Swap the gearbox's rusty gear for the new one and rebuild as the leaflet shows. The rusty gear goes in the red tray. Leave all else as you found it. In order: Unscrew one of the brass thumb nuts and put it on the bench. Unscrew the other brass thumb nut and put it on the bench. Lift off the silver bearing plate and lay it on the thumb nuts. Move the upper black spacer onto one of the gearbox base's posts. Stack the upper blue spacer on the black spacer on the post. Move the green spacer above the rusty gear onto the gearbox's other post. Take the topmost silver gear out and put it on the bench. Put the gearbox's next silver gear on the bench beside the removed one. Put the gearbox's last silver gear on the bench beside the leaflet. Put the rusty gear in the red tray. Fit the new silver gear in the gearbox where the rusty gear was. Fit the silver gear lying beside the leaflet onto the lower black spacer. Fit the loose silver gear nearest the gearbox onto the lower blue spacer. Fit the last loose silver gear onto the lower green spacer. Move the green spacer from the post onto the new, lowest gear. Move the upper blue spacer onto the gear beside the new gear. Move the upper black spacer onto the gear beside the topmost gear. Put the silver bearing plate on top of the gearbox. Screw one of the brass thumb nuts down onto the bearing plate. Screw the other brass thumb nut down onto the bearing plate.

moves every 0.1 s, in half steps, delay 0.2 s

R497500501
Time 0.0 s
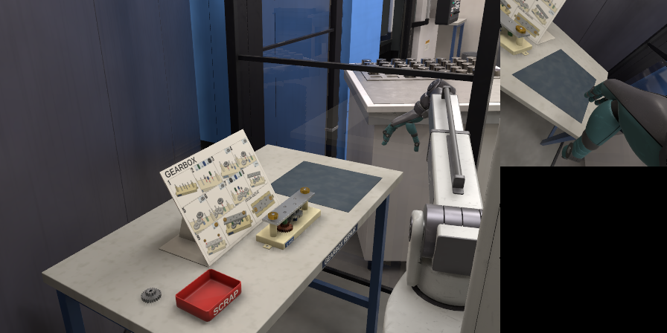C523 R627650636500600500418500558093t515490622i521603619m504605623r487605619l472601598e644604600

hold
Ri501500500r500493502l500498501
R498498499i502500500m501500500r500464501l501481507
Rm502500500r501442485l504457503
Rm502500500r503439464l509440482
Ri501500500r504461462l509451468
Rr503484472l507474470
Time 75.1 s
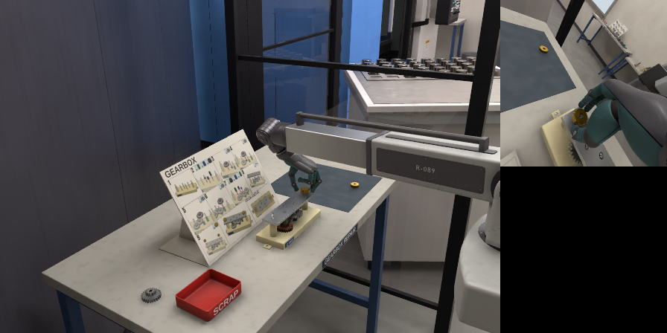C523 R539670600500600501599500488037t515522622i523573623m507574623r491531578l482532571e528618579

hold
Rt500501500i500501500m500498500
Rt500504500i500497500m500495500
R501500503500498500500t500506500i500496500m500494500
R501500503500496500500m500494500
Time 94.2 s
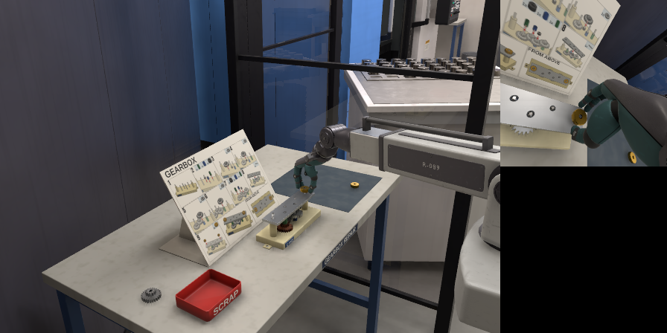C523 R540670600500600498451502587038t515521622i523574623m507573623r492531578l482533569e570616558

R499498502502616497500
R498500503502618497500
R498500503500618496500
R499500502499618497500
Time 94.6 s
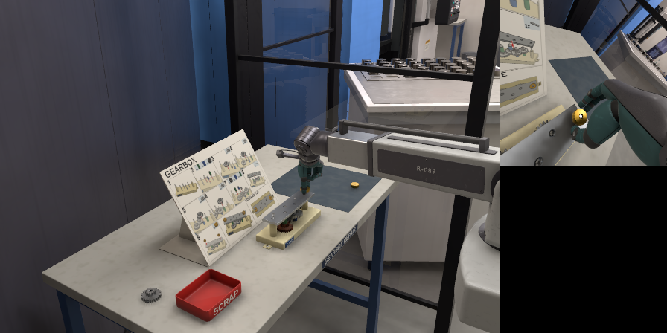C523 R539670600498600499530501595038t515521622i523574623m507573623r492531578l482532570e551616554

R499500502499618497500
R499500502498616496500
R499500502498600496500
R499498502497574498500
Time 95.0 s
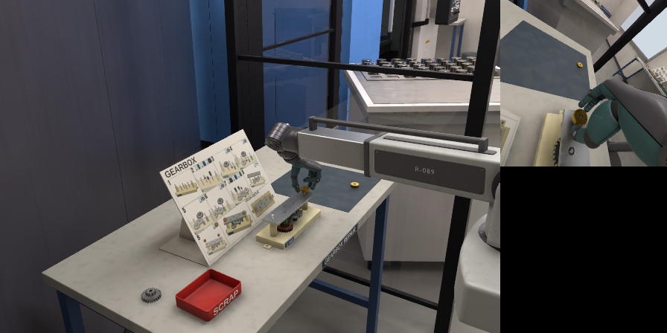C523 R539670600498600501592501540038t515521622i523574623m507573623r492531578l482532570e533617567

R500498500497542498500
R500500500497518498500
hold
hold
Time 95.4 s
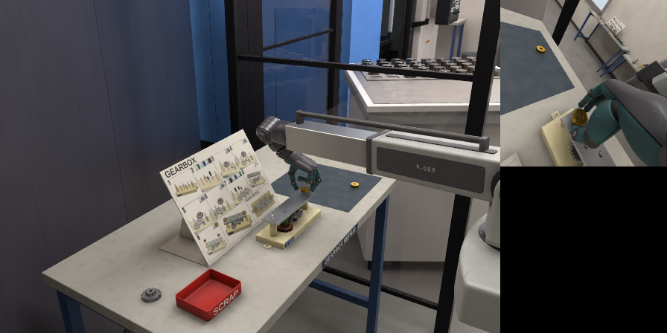C523 R539669600500600501599500485038t515521622i523574623m507573623r492531578l482532570e527617581

Ri500499500m500498500
R501500503500498500500t500504500i500496500m500495500
R501500503500496500500t500505500i500494500m500494500
R500500500500496500500t500505500i500494500m500494500
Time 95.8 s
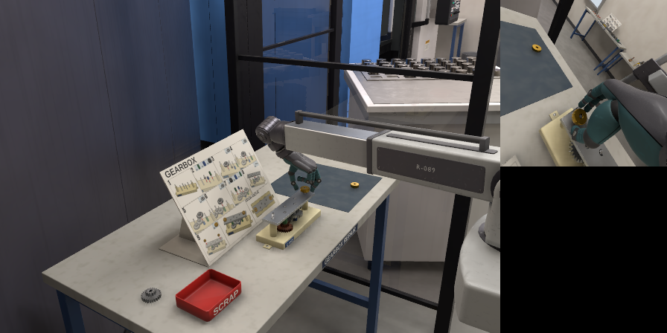C523 R539670600500600500599500483037t515521622i523573623m507572623r492531578l482532570e527617582

R500500500500496500500t500504500i500494500m500499499
R500500500500496500500t500504500
R497500501500492500500t500504499i500497499m500495498
R497500501500472500500t500510497i499494499m499491498r500499496l501499497
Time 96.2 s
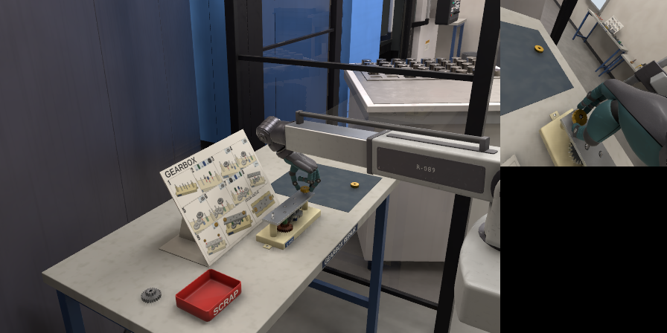C523 R539670600500600500599500486028t515526622i524567623m507569623r492531578l482532570e527617581

R500500500500448500500t501512496i499493498m499490498
R500500500502420501500t501513496i499491498r500499496l502499496
R497500501502396501500t501515495m500491497r500499496l502500496
R498500499500386500500t500517494i499491498m500490496r500499496l502500496
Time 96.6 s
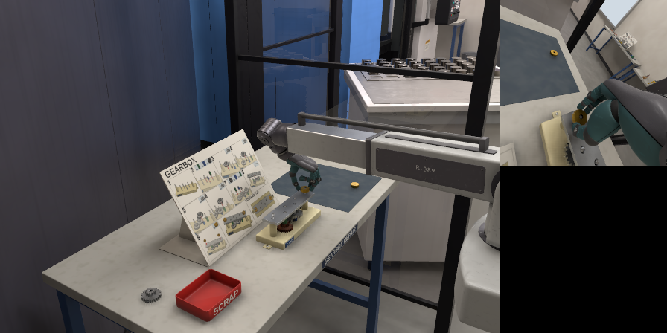C523 R539670600500600500599500513025t516527622i524567623m506567623r492530575l482531567e528617576

R498500499500382500500r500499496l501499496
R500500500502382501500r500499496l500499496
R500500500502382501500r500499496l500499496
R500500500501382503500m500491497r500499496
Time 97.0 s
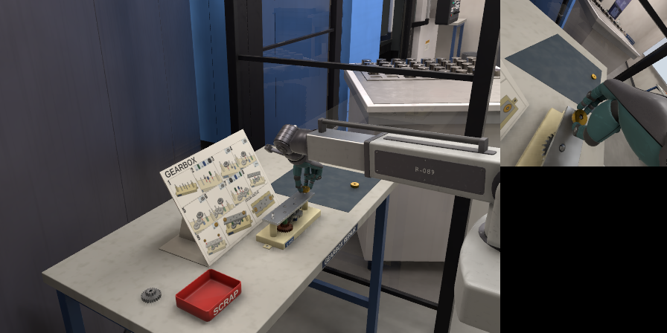C523 R539670600500600499557501582024t516527622i524566623m506566623r492529572l484531562e540617559

R500500500501384503500r500499496l501500498
R500500500501388503500
R500500500501392503500r500500497l500501499
R502500501501392503500
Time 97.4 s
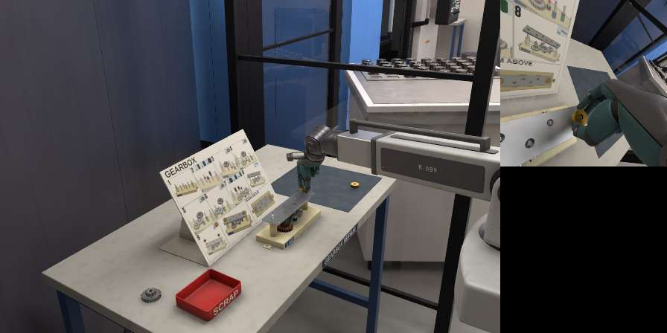C523 R539670600501600499476501597024t516527621i524566623m506567623r492528567l484530558e561616554

R501500503501392503500
R501500503498388503500r500501497
R501498503498384503500
R498498503499384502500
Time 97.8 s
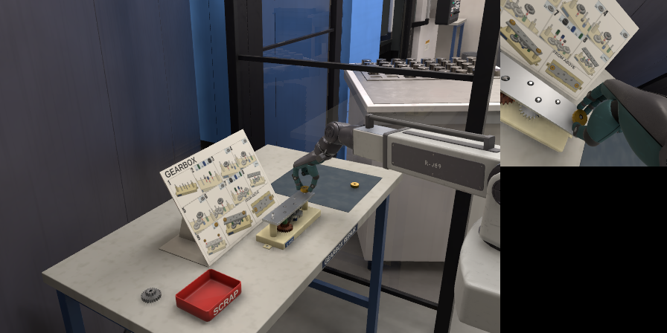C523 R539670600502600500414501552024t516527621i524566623m506567623r492528566l483531557e575616564

R498500503499382502500
R499500502497384501500
R501500503497384501500
R498500503497382501500
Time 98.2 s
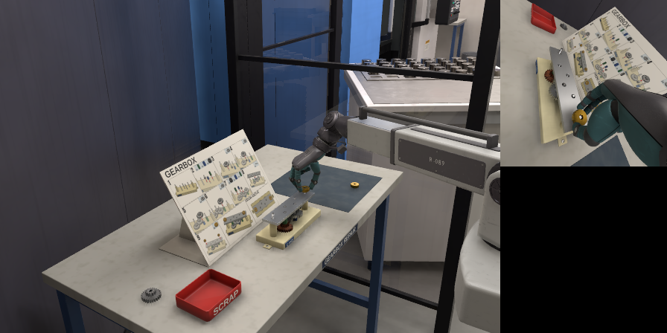C523 R539669600501600501405501470024t515527621i524566623m506567623r492529564l483531557e575617586

R498498503498384499500
R498498503497404498500
R498498503497430498500
R496496502498460499500
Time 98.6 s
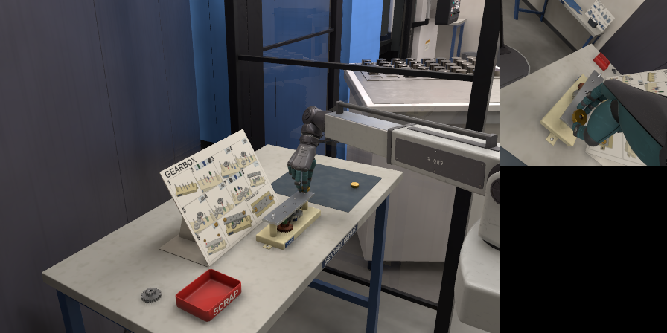C523 R539669600500600501458501409024t516527621i524566623m506567623r492529564l483531557e561617603

R499494502500484500500
R499490502
R497486501
R497482501
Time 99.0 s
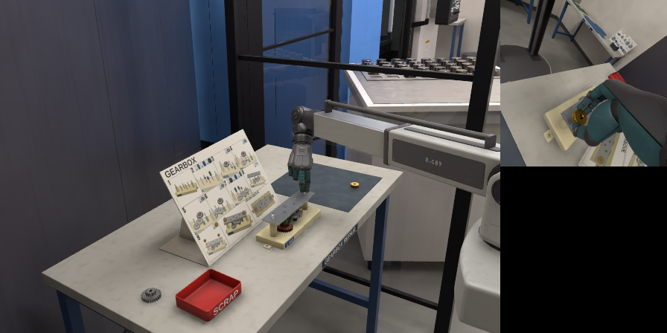C523 R539669600499600500482500402024t516527621i524566623m506567623r492529564l483531557e553617606

R499482502
R499488502
R500496500
hold
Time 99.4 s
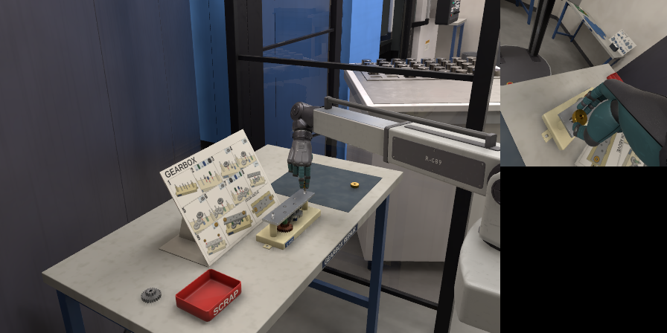C523 R539665600500600500482500402024t515527621i524566623m506567623r492529564l483531557e552614606

hold
R500478500498508499500
R506458506498518499500
R529460522500534500500i498490498l501500500
R556474538500552500500
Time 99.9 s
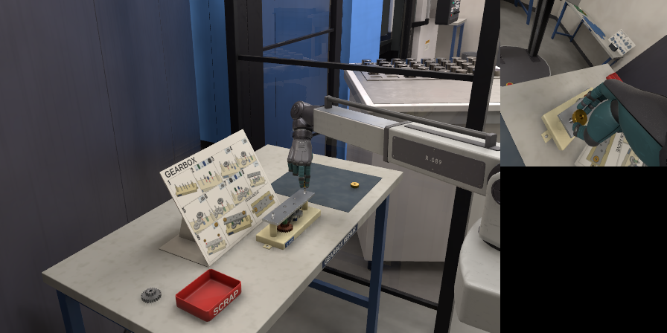C523 R539664600500600500480500402024t515527621i524566623m506567623r492529564l483531557e553612606

R578488553500574500500
R585496560500590500500
R590500563500596500500
R590504561500596500500
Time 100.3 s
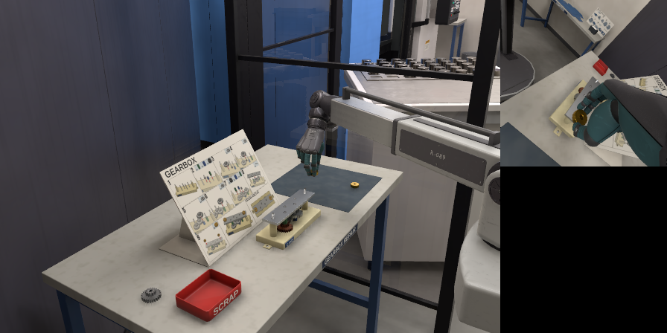C523 R550657607500600500446500416024t515527621i523566623m506567623r493529564l483531557e571607610

R584520558503592499500
R574538551503582499500
R554566539503560499500
R532584524503538499500
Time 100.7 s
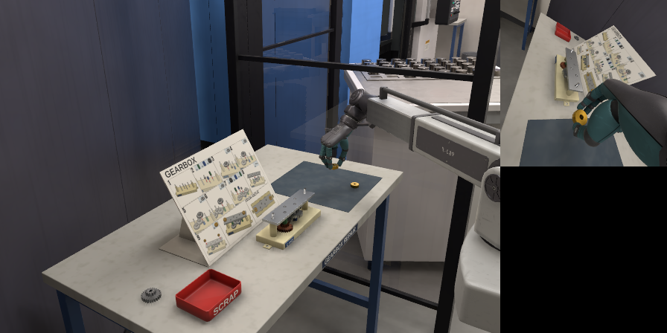C523 R568659620500600499405500470024t515527621i523566623m506567623r493529564l483531556e599608608

R514594511501518498500
R505590503501506498500
R499576502
R500556500
